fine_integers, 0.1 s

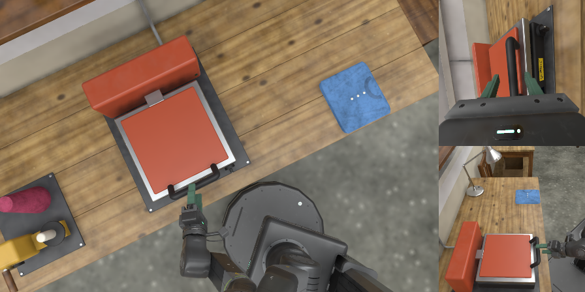R 428 -134 190, 30 -78 -55, -41 42 -81, 55. Camera 364 -219 1281, 4 -7 -100, -95 -32 -1
42767,-13433,18951,-8086,25914,-14566,5493

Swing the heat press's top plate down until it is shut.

41555,-10557,22417,-8070,25929,-14576,5493
